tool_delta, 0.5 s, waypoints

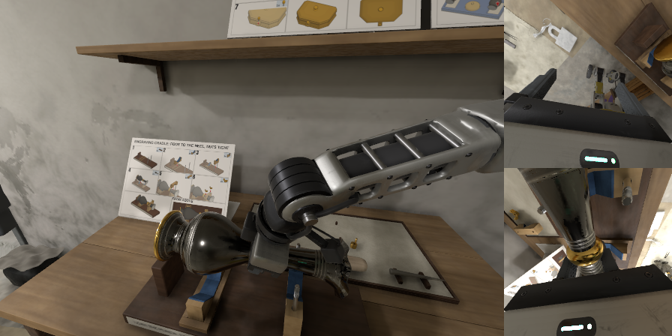R 11 304 290, -21 90 38, -21 34 -92, 37. L -358 155 185, 0 100 0, 98 0 19, 110. Base. Camera 463, 0 39 92, 100 0 0

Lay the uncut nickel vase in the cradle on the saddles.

R511515543500501502490 L500500500 B500500500
